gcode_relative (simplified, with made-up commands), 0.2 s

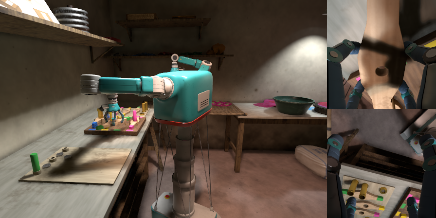R 339 -470 311, 0 0 -100, 0 100 0, 126, tips 0 -73 123, 72 0 123, 0 72 123, -72 0 123. L 382 268 113, -1 0 -100, 75 66 -1, 76, tips 0 46 123, 44 0 123, 0 -44 123, -45 0 123. Base. Camera -520 1079 499, 52 -82 -25, -84 -54 -1

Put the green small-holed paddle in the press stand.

T2 G91 G1 X22.5 Y-40.6 Z4.8 A0.2 B-0.3 C7.0 S60.9
T2 M100 (ring) 0.0 0.0 -1.0
